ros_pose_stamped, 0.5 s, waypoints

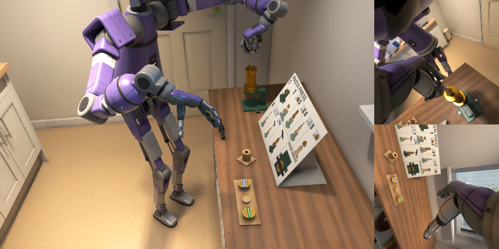R 537 -369 371, 57 -40 -72, 57 82 0, 96, tips 15 -12 123, 21 106 124, 4 106 125, -13 107 122. L 400 297 322, 1 0 -100, 89 46 0, 22, tips 16 -27 124, 24 -65 125, 5 -64 125, -10 -43 56. Base. Camera 1013 -1019 1014, -49 62 -61, 82 56 -9
right_pose: {position: {x: 0.5373, y: -0.3693, z: 0.3707}, orientation: {x: 0.278, y: 0.885, z: -0.112, w: 0.357}}
right_gripper: {position: 0.0960}
right_thumb: {thumb_x: 0.0150, thumb_y: -0.0121, thumb_z: 0.1231}
right_index: {index_x: 0.0211, index_y: 0.1056, index_z: 0.1242}
right_middle: {middle_x: 0.0039, middle_y: 0.1063, middle_z: 0.1253}
right_ring: {ring_x: -0.0125, ring_y: 0.1067, ring_z: 0.1216}
left_pose: {position: {x: 0.4005, y: 0.2971, z: 0.3217}, orientation: {x: 0.520, y: 0.854, z: 0.000, w: 0.004}}
left_gripper: {position: 0.0223}
left_thumb: {thumb_x: 0.0156, thumb_y: -0.0272, thumb_z: 0.1244}
left_index: {index_x: 0.0236, index_y: -0.0645, index_z: 0.1254}
left_middle: {middle_x: 0.0051, middle_y: -0.0644, middle_z: 0.1248}
left_ring: {ring_x: -0.0101, ring_y: -0.0427, ring_z: 0.0559}
base: {forward: 0.0000, left: 0.0000, turn_left: 0.000}

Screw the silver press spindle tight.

right_pose: {position: {x: 0.5371, y: -0.3690, z: 0.3711}, orientation: {x: 0.277, y: 0.885, z: -0.112, w: 0.358}}
right_thumb: {thumb_x: 0.0149, thumb_y: -0.0120, thumb_z: 0.1231}
left_pose: {position: {x: 0.4000, y: 0.2977, z: 0.3220}, orientation: {x: 0.067, y: 0.998, z: 0.003, w: 0.001}}
left_gripper: {position: 0.0309}
left_thumb: {thumb_x: 0.0153, thumb_y: -0.0239, thumb_z: 0.1244}
left_index: {index_x: 0.0236, index_y: -0.0698, index_z: 0.1254}
left_middle: {middle_x: 0.0056, middle_y: -0.0692, middle_z: 0.1249}
left_ring: {ring_x: -0.0101, ring_y: -0.0411, ring_z: 0.0635}
